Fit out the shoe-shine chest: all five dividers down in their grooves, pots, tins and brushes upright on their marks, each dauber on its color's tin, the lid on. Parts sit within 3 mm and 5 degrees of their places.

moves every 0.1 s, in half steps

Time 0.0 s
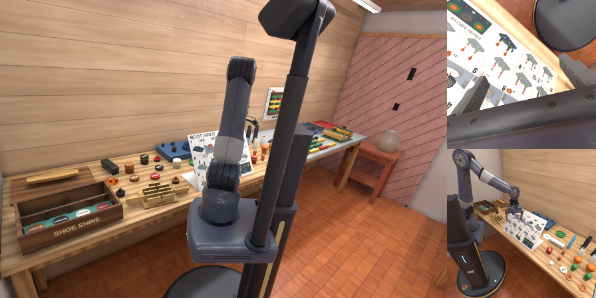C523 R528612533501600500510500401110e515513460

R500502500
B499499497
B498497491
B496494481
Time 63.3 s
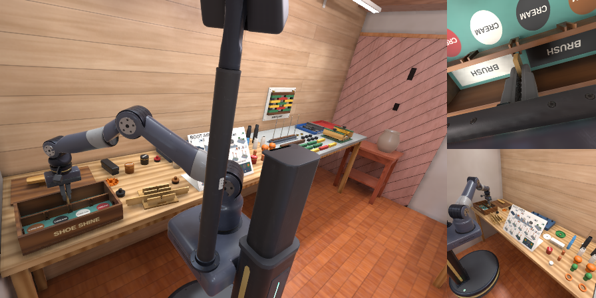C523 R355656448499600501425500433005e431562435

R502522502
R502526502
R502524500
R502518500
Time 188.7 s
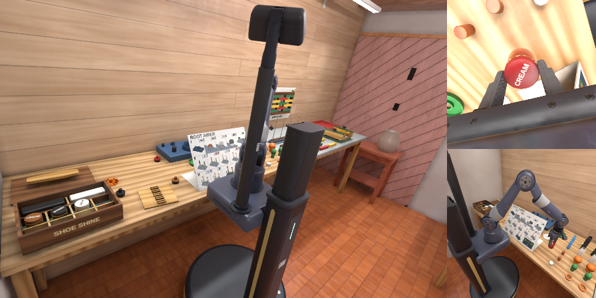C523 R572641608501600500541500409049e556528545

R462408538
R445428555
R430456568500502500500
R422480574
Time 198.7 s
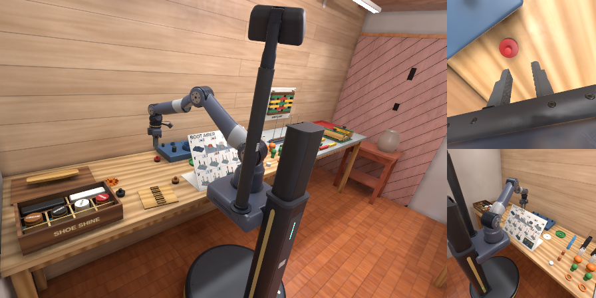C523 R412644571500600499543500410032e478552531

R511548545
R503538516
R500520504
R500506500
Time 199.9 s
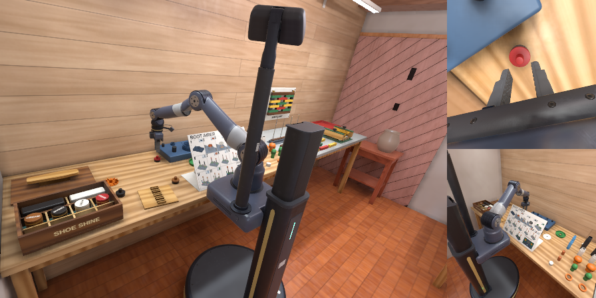C523 R414651577500600500544500410032e477557534

R502530502
R502556504
R502560504
R502544502
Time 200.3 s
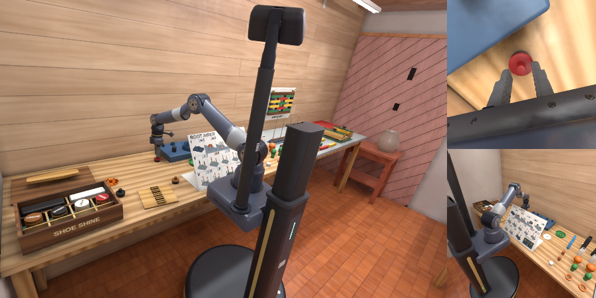C523 R414661578500600500544500410032e475562536

R502528500
R502514498
hold
hold
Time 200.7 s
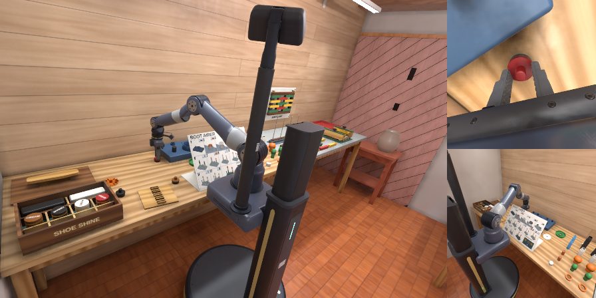C523 R414664578500600500544500410032e474564536

hold
R500500500500500500477
hold
R502502500
hold
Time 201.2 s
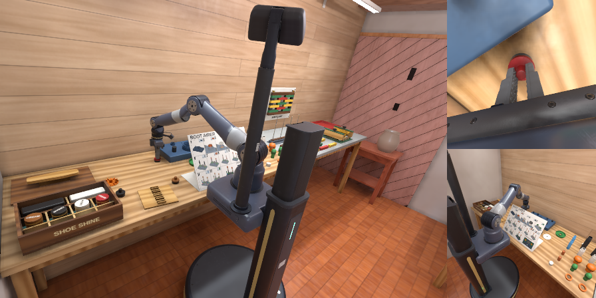C523 R414664578500600500544500410016e474564536

hold
hold
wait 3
R500476500
R500448500
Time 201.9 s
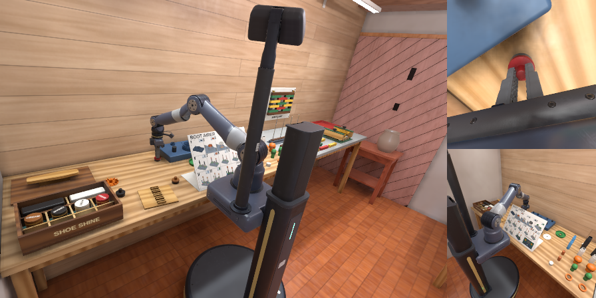C523 R414660578500600501544500410015e475563536

R500416498
R501402490
R498406464
R496426434
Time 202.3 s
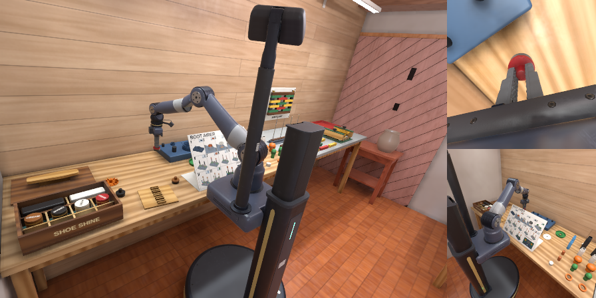C523 R413641573500600501544501410015e479552532

R491458409500502500500
R490482393
R491498385498502500500
R491500387498502500500
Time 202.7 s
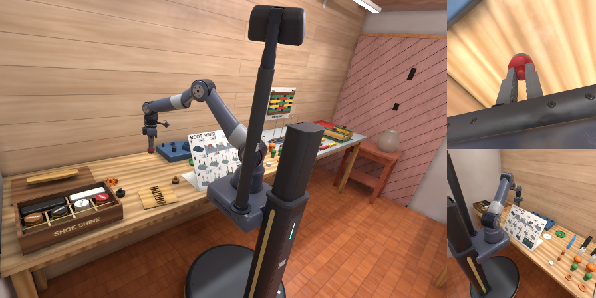C523 R411637550500600501543501410015e480542520

R490504389
R491504387500502500500
R490502389
R491504387498502500500
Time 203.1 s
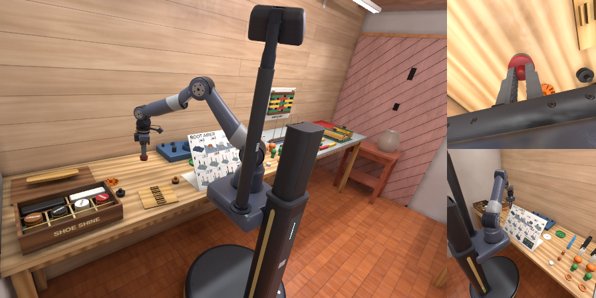C523 R408637525500600501541501409015e479538508

R490504389498502500500
R490504391500502500500
R491504387500502500500
R490504389
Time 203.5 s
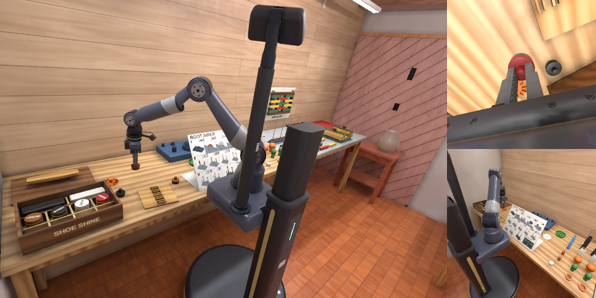C523 R405638504500600501540501408015e478537496

R490502389498502500500
R491504387
R491504387500502500500
R488504389
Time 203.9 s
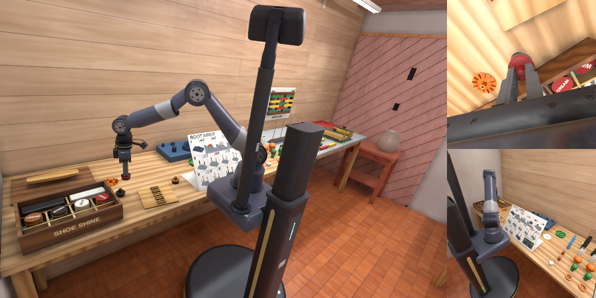C523 R402639477500600501539501408015e476539485

R491504387498502500500
R490504389
R491502387500502502500
R490502395500502502500
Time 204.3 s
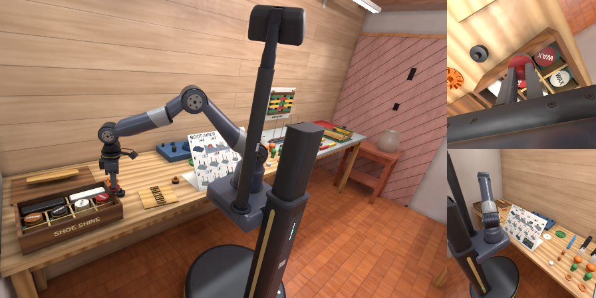C523 R400639455500600501538501407015e474544473

R493504415
R495504442
R498502468
hold
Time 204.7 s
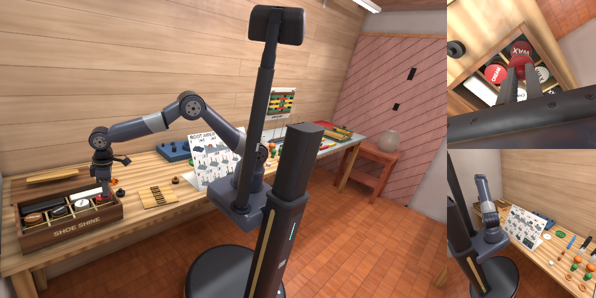C523 R398639442499600500537501407015e473549466

hold
R502500502
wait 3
R502500504
hold
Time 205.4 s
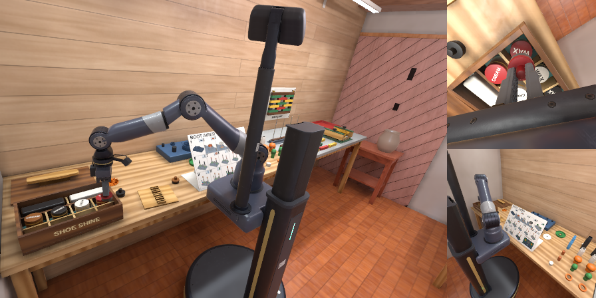C523 R398639442499600500537500407015e473549466

R502502502500502500500
hold
hold
R500522500
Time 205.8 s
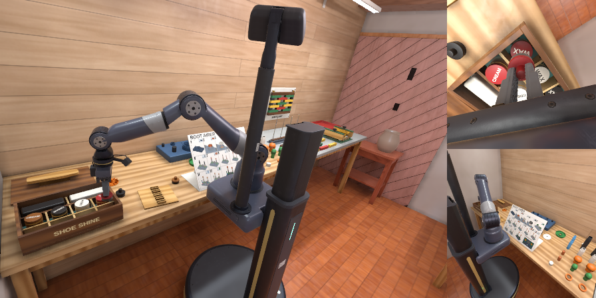C523 R399639442499600500536500407015e473549466

R500544500
R502560500
R502560500
R502550500
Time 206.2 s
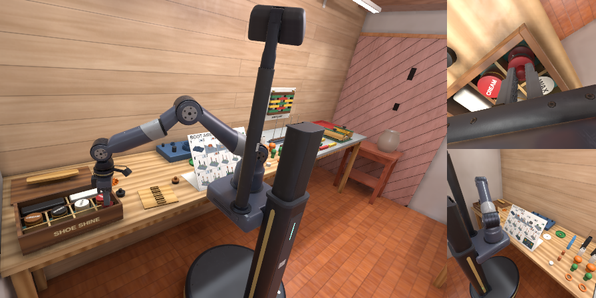C523 R398652442500600500536500407015e470554465

R502532502
R502518502
hold
R502504500
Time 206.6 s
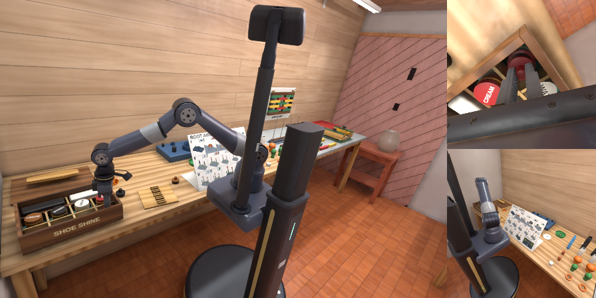C523 R399655442499600500536500407015e469556465

hold
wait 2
R500500500500500500510
hold
hold
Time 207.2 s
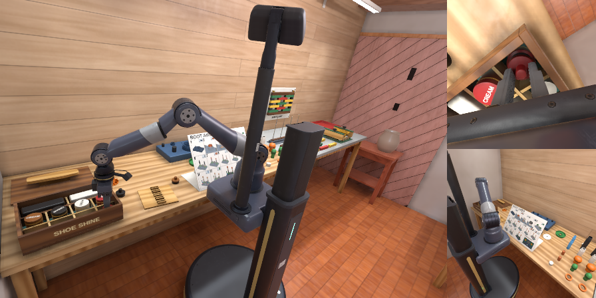C523 R398655442500600500536500407025e469556464

hold
R502490502
R502470502
R505446512500504500508
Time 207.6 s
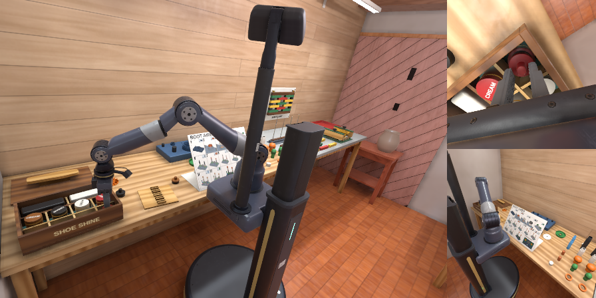C523 R399651442500600500536500407025e469554465

R512430531500514498500
R523432557500522498500
R531450582500528498500
R536466596500530498500
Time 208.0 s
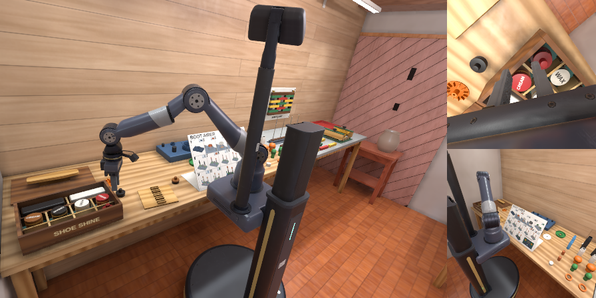C523 R404638456501600500519500402033e475543472

R540474603502532496500
R540476603502532496500
R540476603500532496500
R540476603500530496500
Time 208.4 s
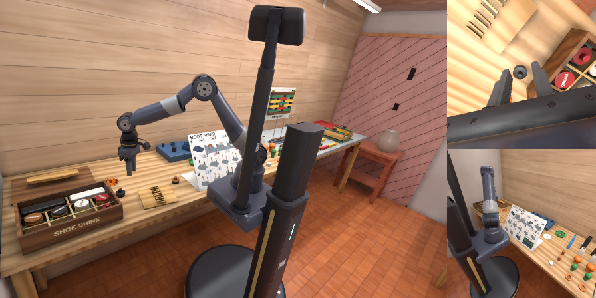C523 R413633477503600500496500400033e482533483

R540478603500530496500
R540478603500532498500
R540478603500532498500
R540478601500530496500
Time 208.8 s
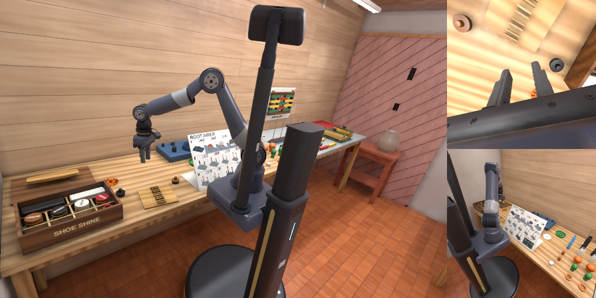C523 R421628500505600498472500404033e490527493

R538478600500530496500
R538478598500530498500
R540478601500532498500
R540478603500532496500
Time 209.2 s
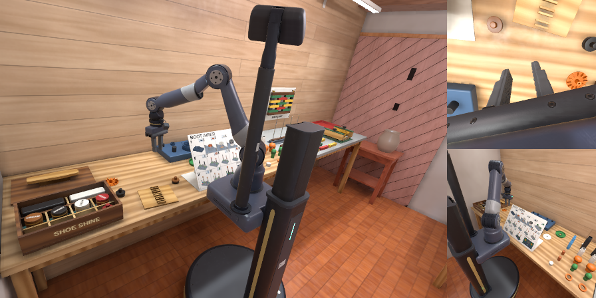C523 R430623521506600496451500413033e496523502

R538478600500530496500
R538478602500530498500
R538478602500532498500
R540478603498532498500
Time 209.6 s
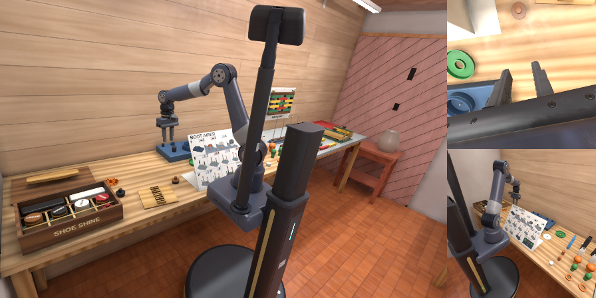C523 R439617543507600494432500427033e501522511

R538478598498530498500
R538478598498530498500
R538478600498532498500
R538478602500532498500
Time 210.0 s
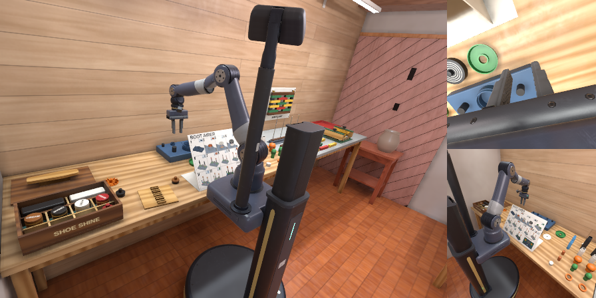C523 R447612565506599490417500445033e504523520

R538478600500530498500
R533482586498526498500
R526488566498520498500
R516494539500512500500
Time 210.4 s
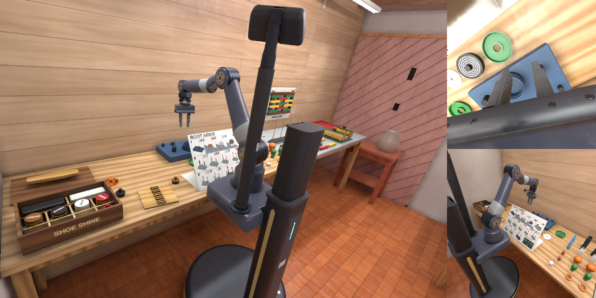C523 R453609580506599488409500459033e506527529

R507498518502506500500
hold
hold
hold
hold
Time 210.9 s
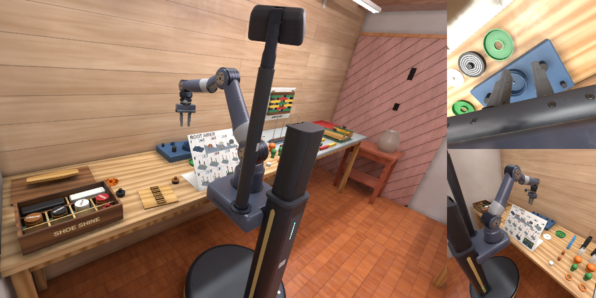C523 R454608582505599489408501462033e506527530

hold
R500502498
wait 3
B500498500
B501492500
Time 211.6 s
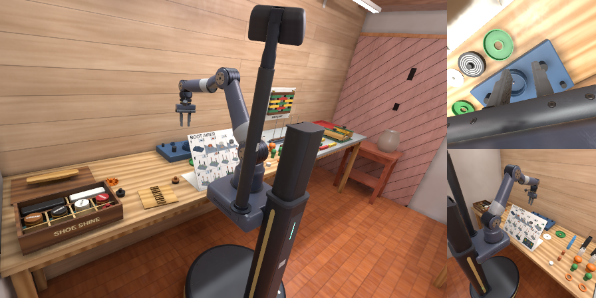C523 R454608582505599489408501462033e506527530

B502482500
B502472500
B503464501
B504456501
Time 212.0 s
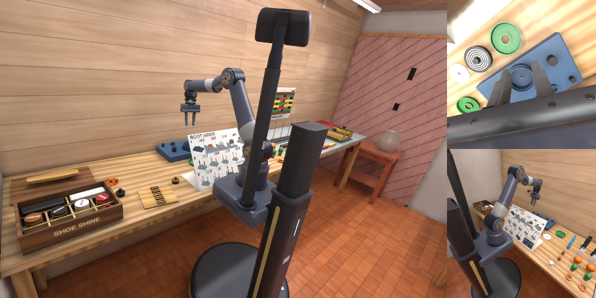C523 R460608588505599489408501462033e514527538

B504449501
B504443501
B505438501
B506433500
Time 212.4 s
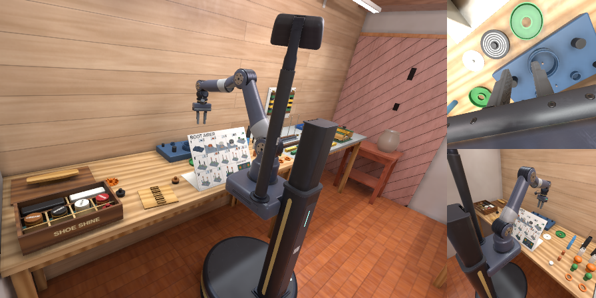C523 R476608603505599489408501461033e532527554

B506432500
B506431501
B506431501
B506433501
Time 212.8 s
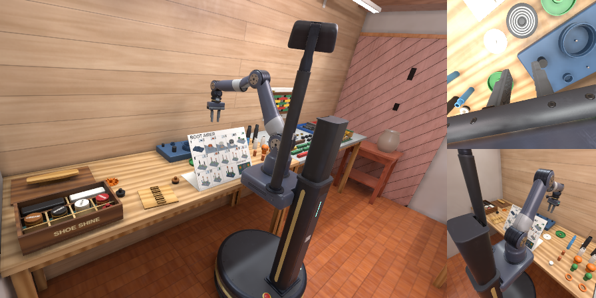C523 R500608627505599489408501461033e553527575

B505435501
B505439501
B504445501
B504451501
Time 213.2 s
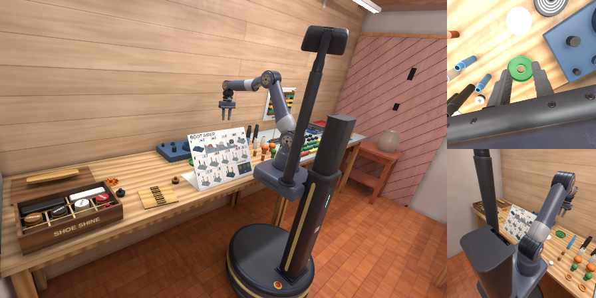C523 R519608645505599489408501461033e572527593

B504459500
B503468500
B502476500
B501485500
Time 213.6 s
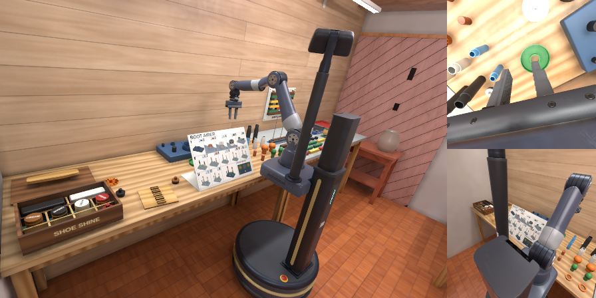C523 R530608655505599489408500461033e583527603

hold
hold
R502502502 B500500500
R515504523500504500500
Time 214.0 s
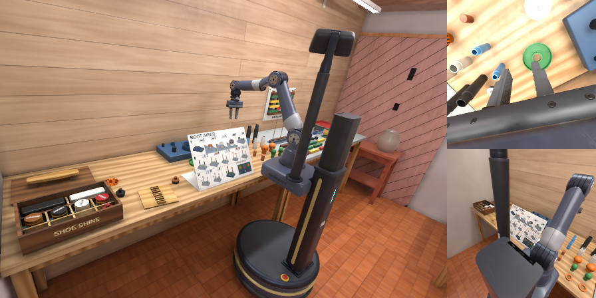C523 R531608656505599489408501461033e584527604

R527508546500510500500
R540514568498516500500
R547516583498518500500
R553516593498520500500
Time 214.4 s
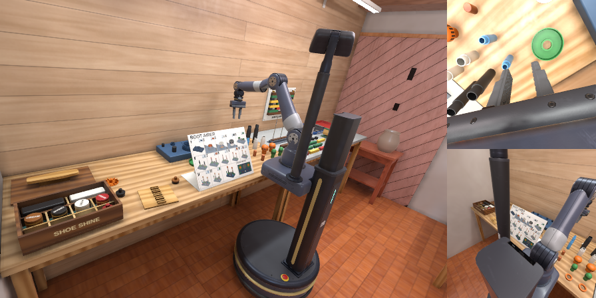C523 R539610670504599487404500471033e586531612

R553516591500520500500
R553518593500520500500
R553520593498520500500
R549532585498520498500
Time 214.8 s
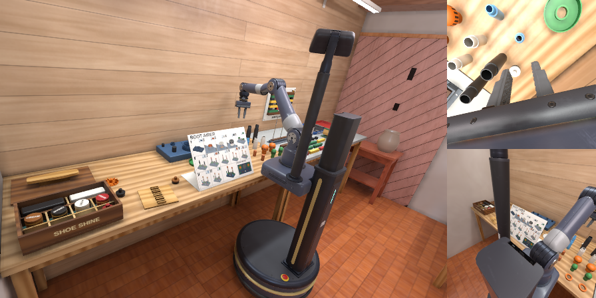C523 R550614690502599485401500485033e589541626

R544548577500520498500
R534572562500520500500
R526588544500518500500
R516600529500520500500
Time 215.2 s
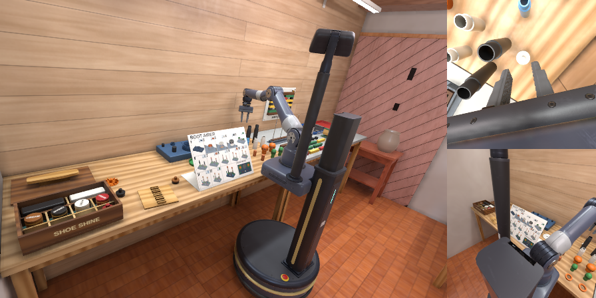C523 R558625703501599484400501498033e590554637

R509600517500520500500
R506580506500514500500
R502558502500510500500
R500530500
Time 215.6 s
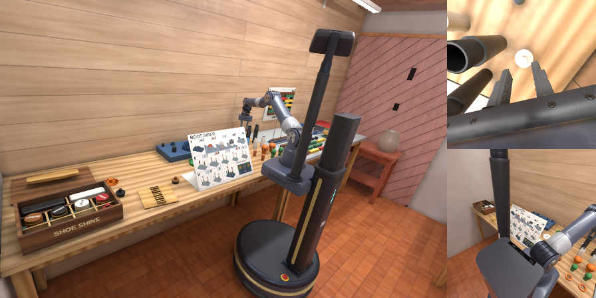C523 R560645706499599483401501511033e590562641

hold
R500500498
hold
R500504500
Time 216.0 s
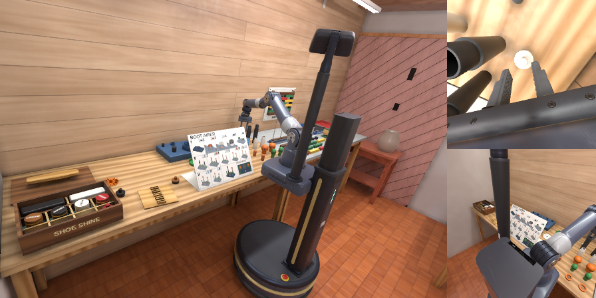C523 R559646706499599484401501512033e590562642

R500522500
R500544498
R498560498
R498568498
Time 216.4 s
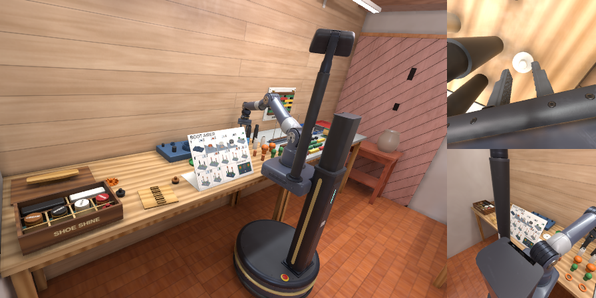C523 R559654706499599483401501512033e589566643

R500556500
R502536500
R502520500
R500512498
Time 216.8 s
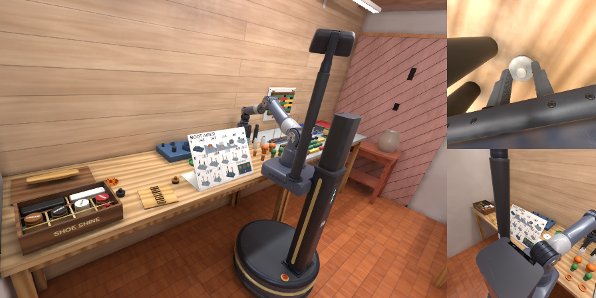C523 R559663706499599483401501512033e589571645

hold
hold
R502500500500502500477
hold
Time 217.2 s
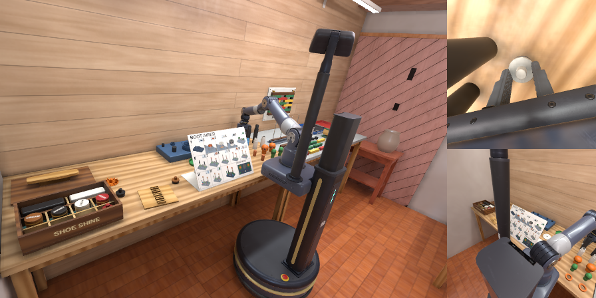C523 R559664706499599484401501512033e589571645

hold
hold
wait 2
R500502500500500500495
hold
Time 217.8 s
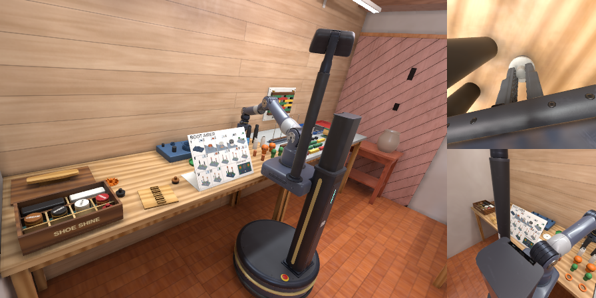C523 R559663706499599483401501513015e589571645

hold
R500502498
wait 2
R500476498
R500446500
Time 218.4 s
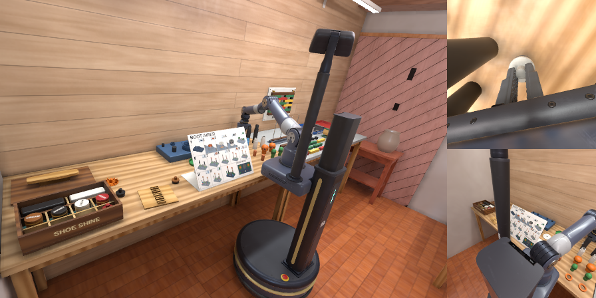C523 R559662706499599483401501513015e589570644

R500414500
R502400498
R500386500
R498392496
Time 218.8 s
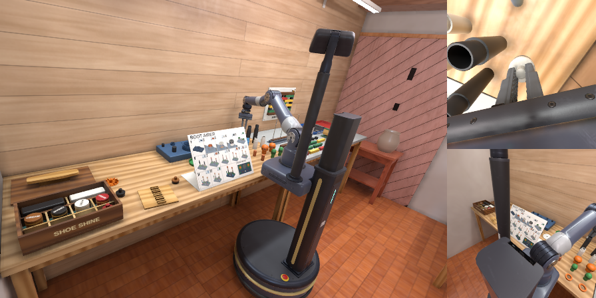C523 R559641706499599484401501513015e591560640

R486404473
R469422448500498500500
R452452423500490500500
R443480409498482500500
